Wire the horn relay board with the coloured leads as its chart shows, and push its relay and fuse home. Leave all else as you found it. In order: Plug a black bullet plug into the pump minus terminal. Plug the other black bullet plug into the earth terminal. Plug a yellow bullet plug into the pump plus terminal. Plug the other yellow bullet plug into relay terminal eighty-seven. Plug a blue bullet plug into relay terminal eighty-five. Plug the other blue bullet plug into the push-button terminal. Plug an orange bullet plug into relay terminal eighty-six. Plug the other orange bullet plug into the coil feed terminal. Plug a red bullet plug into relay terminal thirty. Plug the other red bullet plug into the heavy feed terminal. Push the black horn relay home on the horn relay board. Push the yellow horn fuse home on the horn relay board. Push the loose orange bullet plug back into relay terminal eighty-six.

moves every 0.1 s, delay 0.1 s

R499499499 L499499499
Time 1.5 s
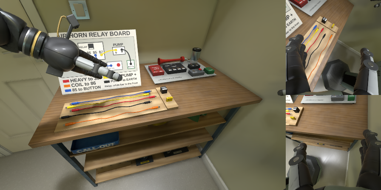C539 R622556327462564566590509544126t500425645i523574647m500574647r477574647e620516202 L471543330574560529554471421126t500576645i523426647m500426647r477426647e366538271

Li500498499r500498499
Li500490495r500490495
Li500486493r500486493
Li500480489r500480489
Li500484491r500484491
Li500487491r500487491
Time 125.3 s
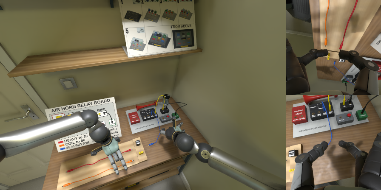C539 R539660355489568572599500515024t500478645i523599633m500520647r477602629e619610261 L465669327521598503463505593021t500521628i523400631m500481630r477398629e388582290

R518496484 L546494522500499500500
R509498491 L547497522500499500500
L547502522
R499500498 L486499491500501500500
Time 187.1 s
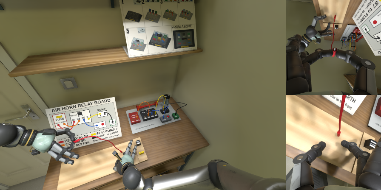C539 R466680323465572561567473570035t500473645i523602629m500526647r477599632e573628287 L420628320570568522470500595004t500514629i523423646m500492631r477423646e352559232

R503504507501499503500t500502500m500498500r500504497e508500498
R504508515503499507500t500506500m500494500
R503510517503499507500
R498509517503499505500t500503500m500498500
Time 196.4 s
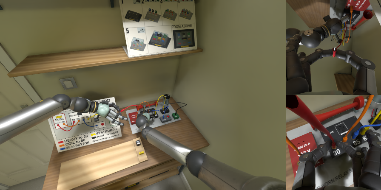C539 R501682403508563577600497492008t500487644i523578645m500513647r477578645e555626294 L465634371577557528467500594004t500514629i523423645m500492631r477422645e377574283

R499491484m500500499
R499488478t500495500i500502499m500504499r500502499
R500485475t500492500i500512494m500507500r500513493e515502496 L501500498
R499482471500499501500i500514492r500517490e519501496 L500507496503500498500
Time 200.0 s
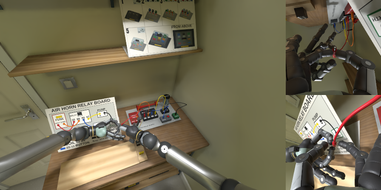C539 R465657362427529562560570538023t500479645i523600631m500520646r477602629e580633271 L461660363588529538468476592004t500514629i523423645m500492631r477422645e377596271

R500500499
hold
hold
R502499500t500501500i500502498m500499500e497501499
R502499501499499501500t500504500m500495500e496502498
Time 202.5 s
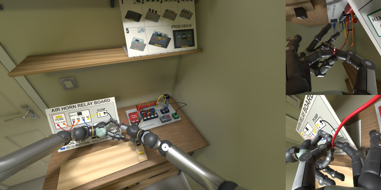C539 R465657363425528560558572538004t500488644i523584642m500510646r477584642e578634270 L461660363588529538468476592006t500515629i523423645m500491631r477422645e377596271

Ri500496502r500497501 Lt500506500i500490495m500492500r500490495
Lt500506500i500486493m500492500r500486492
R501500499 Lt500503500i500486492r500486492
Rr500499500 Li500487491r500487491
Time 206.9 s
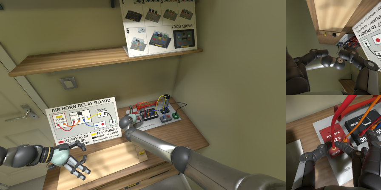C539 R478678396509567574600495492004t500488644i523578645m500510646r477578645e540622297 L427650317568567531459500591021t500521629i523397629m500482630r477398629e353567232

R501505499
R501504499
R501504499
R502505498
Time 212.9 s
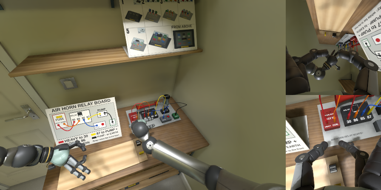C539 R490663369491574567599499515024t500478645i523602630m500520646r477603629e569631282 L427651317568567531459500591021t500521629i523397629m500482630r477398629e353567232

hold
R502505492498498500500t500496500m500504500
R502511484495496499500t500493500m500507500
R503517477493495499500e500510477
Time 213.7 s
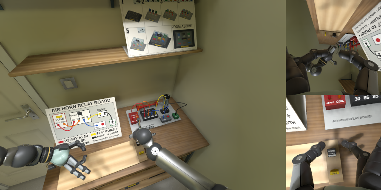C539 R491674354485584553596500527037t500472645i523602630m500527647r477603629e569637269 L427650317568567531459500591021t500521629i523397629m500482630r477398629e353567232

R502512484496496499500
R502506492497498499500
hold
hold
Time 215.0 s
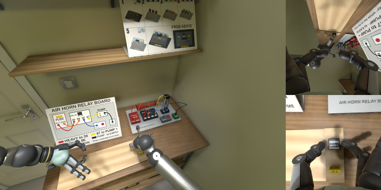C539 R490686349481587546593501536038t500471645i523602630m500527647r477603629e564640257 L427650317568567531459500591021t500521629i523397629m500482630r477398629e353567232

R502503500500500500500
hold
R501499499
hold
Rt500503500m500497500
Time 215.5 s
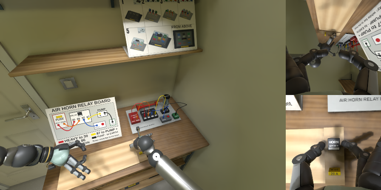C539 R490688349481587546593501536038t500471645i523602630m500527647r477603629e564640257 L427650317568567531459500591021t500521629i523397629m500482630r477398629e353567232

Rt500505500m500495500
hold
Rt500505500m500495500
Rt500505500m500495500
Rt500505500m500495500
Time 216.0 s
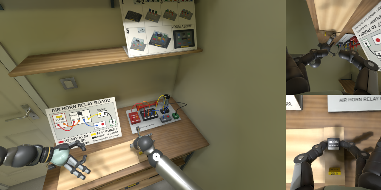C539 R490688349481587546593501536029t500476645i523602630m500522647r477603629e564640257 L427650317568567531459500591021t500521629i523397629m500482630r477398629e353567232

Rt500501500m500499500
Rt500511496i500499501m500482493r500497503
Rt500523489i500496503m500465481r500494505
Rt500532483i500493506m500454470r500494505
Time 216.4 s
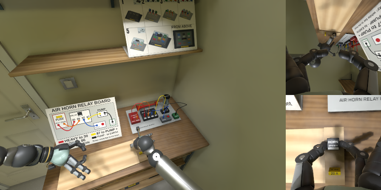C539 R490688349481587546593501536023t500478645i523602630m500519646r477602630e564640257 L427650317568567531459500591021t500521629i523397629m500482630r477398629e353567232

Ri500493505m500456472r500494505
Ri500494505m500456471r500494505
Rt500530485i500494505r500494505
Ri500493504m500455471r500493505
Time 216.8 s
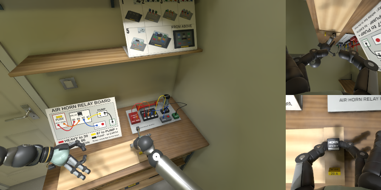C539 R490688349481587546593501536021t500480644i523594636m500519646r477595636e564640257 L427650317568567531459500591021t500521629i523397629m500482630r477398629e353567232

hold
Ri500495503
Ri500493504r500497502
R501496500
R501490499
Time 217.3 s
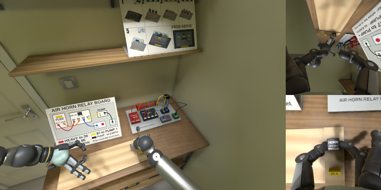C539 R490688349481587546593501536021t500480644i523586641m500519646r477589640e564640257 L427650317568567531459500591021t500521629i523397629m500482630r477398629e353567232

R501485500i500496502
R503483501
R505477505502500501500
R509470510505500502500
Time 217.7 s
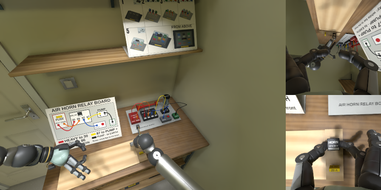C539 R490682349481587547593501536021t500480644i523580644m500519646r477587641e564640257 L427650317568567531459500591021t500521629i523397629m500482630r477398629e353567232

R513463515506501502500e506498506
R516458519507501502500e502498506
R518458524507500503500e493500503
R521462528506500503500e483502500
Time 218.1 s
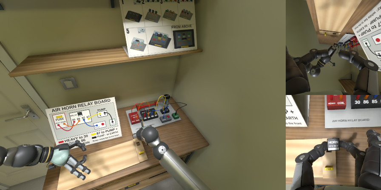C539 R495667356479582554594500535021t500480644i523580645m500519646r477587641e565640259 L427651317568567531459500591021t500521629i523397629m500482630r477398629e353567232

R524465533506501502500e473502502
R526470536506501502500e466500505
R526475538505500502500e466497512
R526477540504500501500e468494521
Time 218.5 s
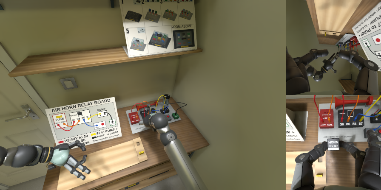C539 R505652371477576561594501535021t500480644i523580645m500519646r477587641e554640259 L427651317568567531459500591021t500521629i523397629m500482630r477398629e353567232

R521479543503501501500e474490530
R514483546502501501500e484487539
R507487549
R500492551
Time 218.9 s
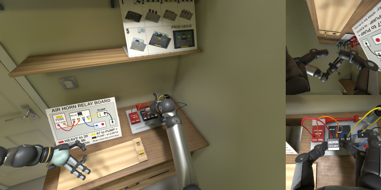C539 R513644388475573564594501535021t500480644i523580645m500519646r477587641e542636272 L427651317568567531459500591021t500521629i523397629m500482630r477398629e353567232

R494498551498500499500
R492505549496500498500
R494518539494501497500
R499535521491501496500
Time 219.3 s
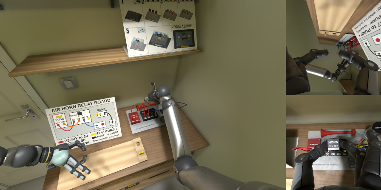C539 R511643413476575561593501536021t500480644i523580645m500519646r477587641e541625293 L427650317568567531459500591021t500521629i523397629m500482630r477398629e353567232

R502544507491501496500
R504543498492501497500
R504538494495502498500
R503536492496502499500e505500501
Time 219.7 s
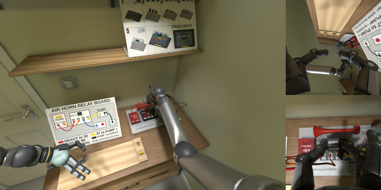C539 R510658418480583552594500535021t500480644i523580645m500519646r477587641e542619300 L427651317568567531459500591021t500521629i523397629m500482630r477398629e353567231

R503533492497502499500
R503526494498501499500
R503516495
R502506497
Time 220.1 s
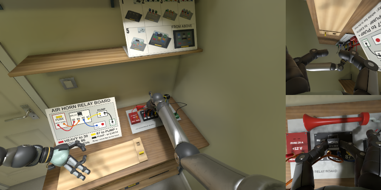C539 R511674415483586548595501533021t500480644i523580645m500519646r477587641e543620300 L427650317568567531459500591021t500521629i523397629m500482630r477398629e353567231

hold
hold
hold
R499502504
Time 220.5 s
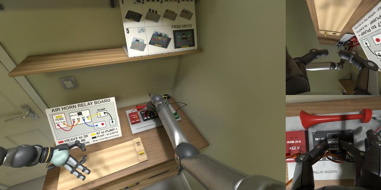C539 R511677415483587547595500532021t500480644i523580645m500519646r477587641e544620300 L427650317568567531459500591021t500521629i523397629m500482630r477398629e353567231

R496506509
R496506508
R497505505
R499504501
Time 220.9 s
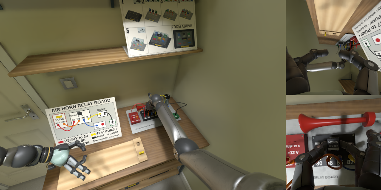C539 R510679418484587547595500533021t500480644i523580645m500519646r477587641e543617303 L427650317568567531459500591021t500521629i523397629m500482630r477398629e353567231

R501502499
R501503498
R501503499
R501503499
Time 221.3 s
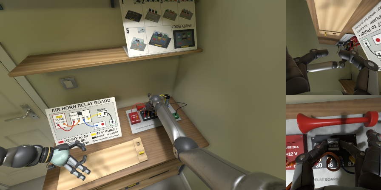C539 R509681418484587547595500533021t500480644i523580645m500519646r477587641e542616304 L427650317568567531459500591021t500521629i523397629m500482630r477398629e353567231

R501503499
hold
hold
R501504498
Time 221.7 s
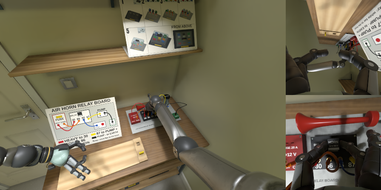C539 R509682419484587547595500533021t500480644i523580645m500519646r477587641e542616305 L427650317568567531459500591021t500521629i523397629m500482630r477398629e353567232

R501506498
R501508498
R501509497
R502511497
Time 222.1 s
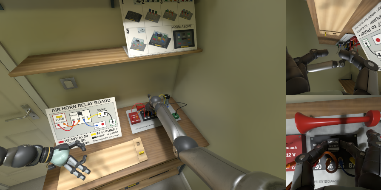C539 R509683419484586548595500533021t500480644i523580645m500519646r477587641e542615306 L427650317568567531459500591021t500521629i523397629m500482630r477398629e353567232

R502512497
R502513497
R502514496
R502515496
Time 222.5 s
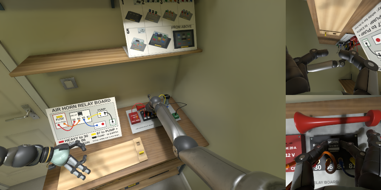C539 R509684419484586548595500533021t500481643i523580645m500519646r477587641e542615306 L427651318568567531459500591021t500521629i523397629m500482630r477398629e353567233

R501513497
hold
hold
hold
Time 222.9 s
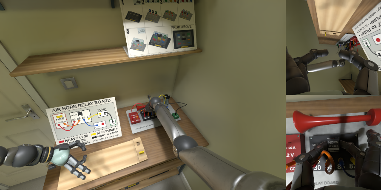C539 R509684420484586548595500533021t500481643i523580645m500519645r477587641e542615307 L427650318568567531459500591021t500521629i523397629m500482630r477398629e353567233

R501508498
R501504499
R501500500
R501497499
hold
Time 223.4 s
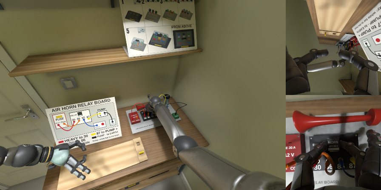C539 R509684419484587547595500533021t500480644i523580645m500519646r477587641e542615306 L427650317568567531459500591021t500521629i523397629m500482630r477398629e353567232

hold
hold
hold
Ri500499500m500456472r500501499
R501499500t500521490i500505497m500466482r500504497
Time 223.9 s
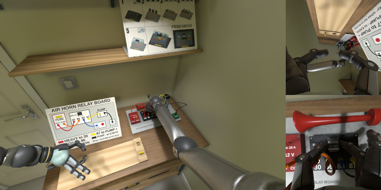C539 R509684418484587547595500532021t500480644i523580645m500519646r477587641e542616305 L427650317568567531459500591021t500521629i523397629m500482630r477398629e353567231

Rt500505498i500514492m500488495r500508494
R501498499t500493501m500506501r500510493
R501490496t500491501i500513491m500509501r500511492
R503481492t500491501i500512491m500509501r500509492
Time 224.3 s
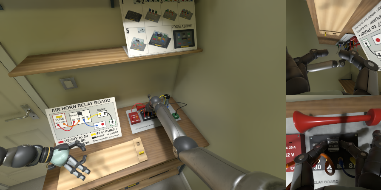C539 R509683418484587547595500533026t500477644i523591638m500521646r477595635e542616305 L427650317568567531459500591021t500521629i523397629m500482630r477398629e353567231

R506474483t500494501i500510492
R509468476t500498500m500502500r500504497
R511466472501500501500r500502498
R511465471503499501500m500499500r500504496e506518475
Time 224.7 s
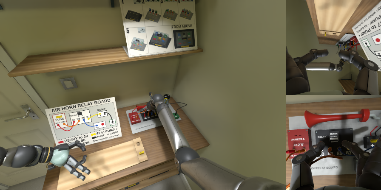C539 R512671411483586548595500532039t500471645i523601630m500528647r477600631e543623297 L427650317568567531459500591021t500521629i523397629m500482630r477398629e353567231

R511463469505499502500i500502498r500502498
R512461466507499503500
R510464461507498503500
R508469457507499502500i500503497
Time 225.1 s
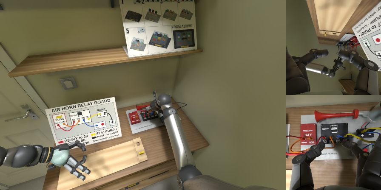C539 R515656399480582554594501533038t500471645i523601631m500527647r477603629e544632282 L427651317568567531459500591021t500521629i523397629m500482630r477398629e353567231

R500485453504500501500
R493500449
R488510449
R487515451499501500500
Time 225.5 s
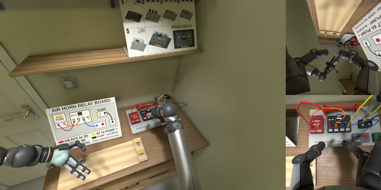C539 R515649380479578559594500534038t500471645i523601631m500527647r477603629e545639264 L427651317568567531459500591021t500521629i523397629m500482630r477398629e353567232

R486516451
R485516449498500500500
R485515450498500500500
R485515451498501500500
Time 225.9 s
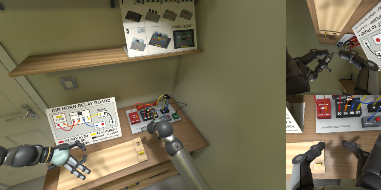C539 R508656355480579558595500532038t500471645i523601631m500527647r477603629e564641251 L427651317568567531459500591021t500521629i523397629m500482630r477398629e353567232

R486514454
R487513459498500500500e551471544
R486515461498500500500e536468552
R486518462497500499500e516472552
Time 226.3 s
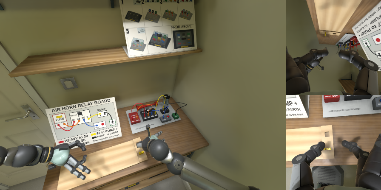C539 R502662336482580557595500531038t500471645i523601631m500527647r477603629e593630265 L427651318568567531459500591021t500521629i523397629m500482630r477398629e353567232

R486522472496500498500
R488527492495500496500
R489528504494499496500
R494524508495499496500
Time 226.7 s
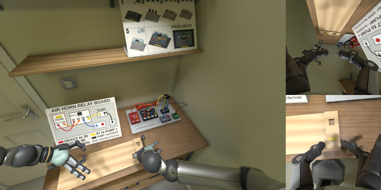C539 R497673328486584552595497530038t500471645i523601631m500527647r477603629e595624279 L427651317568567531459500591021t500521629i523397629m500482630r477398629e353567232

R498516507497499497500
R500506505
hold
hold
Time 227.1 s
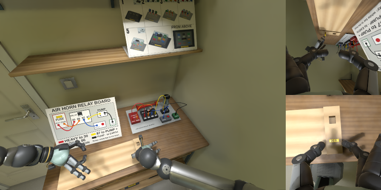C539 R496679331488587548595495531038t500471645i523601631m500527647r477603629e588631270 L427651317568567531459500591021t500521629i523397629m500482630r477398629e353567232

hold
hold
R500510502
R500520506
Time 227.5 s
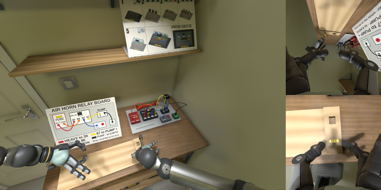C539 R496679331488587549595495532038t500471645i523601631m500527647r477603629e588631270 L427650317568567531459500591021t500521629i523397629m500482630r477398629e353567232

R500521505
R500517501
R501510499
hold
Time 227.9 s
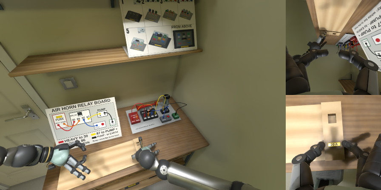C539 R495688332488587548595495532038t500471645i523601631m500527647r477603629e586632269 L427651317568567531459500591021t500521629i523397629m500482630r477398629e353567232

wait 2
Rt500501500i500502498m500498500
Rt500504500m500495500
Rm500495500
Rt500504500m500495500
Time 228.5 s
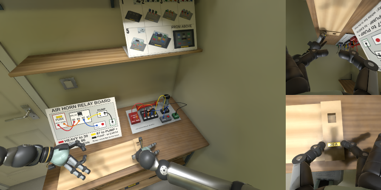C539 R495688332488587549595495532034t500473645i523600632m500525647r477603629e586632269 L427651317568567531459500591021t500521629i523397629m500482630r477398629e353567232

Rt500504500m500495500
Rt500504500m500495500
Rt500504501m500499500
Rt500499500m500498499
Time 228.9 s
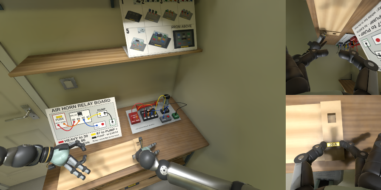C539 R495688332488587549595495532027t500477645i523600632m500521647r477603629e586632269 L427651317568567531459500591021t500521629i523397629m500482630r477398629e353567232

Rt500511496i500501499m500480492r500497503
Rt500523490i500498501m500463481r500494505
Rt500532484i500495504m500454471r500494505
Rt500531484i500494505r500494505
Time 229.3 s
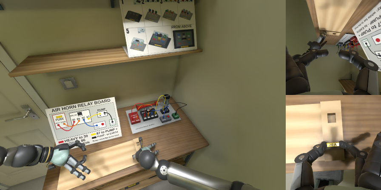C539 R495689332488587549595495532023t500478644i523597634m500518646r477599632e586632269 L427651317568567531459500591021t500521629i523397629m500482630r477398629e353567232

Rt500531484i500495503r500494505
Ri500497502r500494505
Rr500493505
Ri500495503
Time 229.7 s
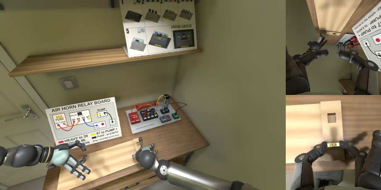C539 R495689332488587549595495532022t500479644i523590639m500519646r477593637e586632269 L427651317568567531459500591021t500521629i523397629m500482630r477398629e353567232

hold
R500498499r500497502
R500493499i500496502r500497502
R501487499
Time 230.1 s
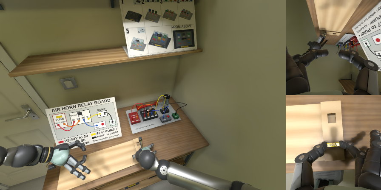C539 R495688332488587549595495532022t500479644i523586642m500519646r477588640e586632270 L427651317568567531459500591021t500521629i523397629m500482630r477398629e353567232

R502484501i500496502r500499500
R503482503501500501500
R505475510503501502500i500496502r500499500
R509468518505501503500r500497502
